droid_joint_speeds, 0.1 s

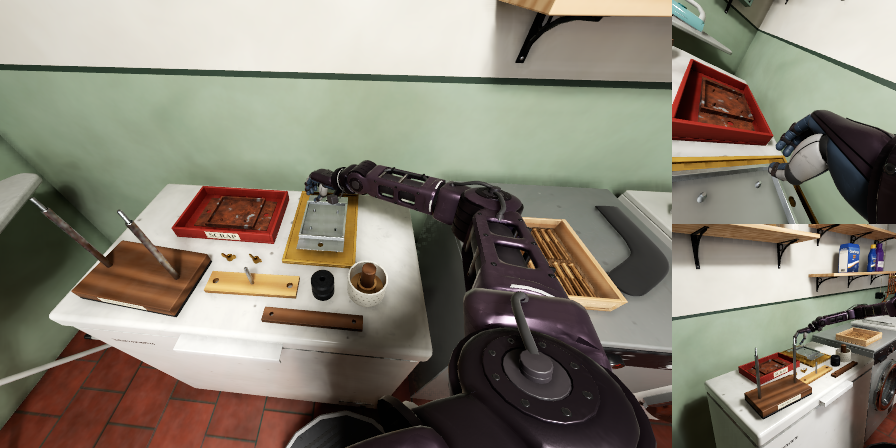R joints 63 56 -74 78 75 -21 10, 638 -267 101, 32 22 -92, 91 21 37, 17, tips 13 25 105, 18 54 105, 4 54 105, -11 55 102, -23 56 92. Torso joints 699. Base. Head -30 46. Camera 120 -43 571, 59 -35 -73, -50 -86 0

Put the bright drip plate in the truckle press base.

[-0.73, 0.08, 0.98, -0.24, 1.95, -0.43, -2.71, 0.79, 0.000, 0.000, 0.000, 0.000, 0.000, 0.000, 0.000, 0.000, 0.000, 0.000, 0.000, 0.000, 0.000, 0.000, 0.000, 0.000, 0.000, 0.000, 0.00, 0.00, 0.00]
